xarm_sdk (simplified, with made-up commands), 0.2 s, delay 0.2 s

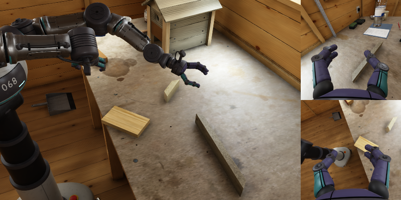R 305 114 312, -37 54 -76, 87 50 -7, 50, tips 0 -31 96, 8 30 97, -8 30 97. L 583 298 224, 96 -8 -26, -14 -96 -25, 49, tips 0 31 96, 8 -30 97, -8 -30 97. Camera 710 -410 735, -30 70 -65, 92 38 -1
right.set_servo_cartesian([305.0, 113.9, 311.7, -174.6, -40.6, 116.3])
right.set_gripper_position(513)
right.move_thumb(0.0, -31.1, 96.2)
right.move_index(7.6, 30.4, 96.6)
right.move_middle(-7.6, 30.4, 96.6)
left.set_servo_cartesian([583.2, 297.6, 224.2, -135.6, -68.8, -50.9])
left.set_gripper_position(504)
left.move_thumb(0.0, 30.8, 96.3)
left.move_index(7.6, -29.8, 96.7)
left.move_middle(-7.6, -29.8, 96.7)

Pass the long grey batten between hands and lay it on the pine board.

right.set_servo_cartesian([305.2, 113.9, 268.9, -174.7, -40.6, 116.4])
right.move_thumb(0.0, -31.2, 96.1)
right.move_index(7.6, 29.8, 96.5)
right.move_middle(-7.6, 29.8, 96.5)
left.set_servo_cartesian([583.1, 297.6, 181.1, -135.8, -68.9, -50.7])
left.set_gripper_position(508)
left.move_thumb(0.0, 31.5, 96.4)
left.move_index(7.6, -30.2, 95.9)
left.move_middle(-7.6, -30.2, 95.9)
